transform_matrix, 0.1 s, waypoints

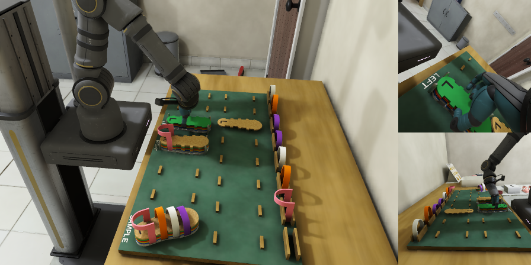R 319 61 39, -5 0 -100, 1 100 0, 31, tips 13 9 91, 13 69 92, 5 37 62. Base. Camera 448 -791 650, -8 79 -61, 99 10 1
matrix: -0.999 0.009 -0.046 0.319 0.009 1.000 0.000 0.061 0.046 -0.001 -0.999 0.039; gripper: 0.031; thumb: 0.013 0.009 0.091; index: 0.013 0.069 0.092; middle: 0.005 0.037 0.062
base: 0.000 0.000 0.000

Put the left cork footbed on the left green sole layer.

matrix: -0.999 0.009 -0.046 0.329 0.009 1.000 0.000 0.062 0.046 -0.001 -0.999 0.049
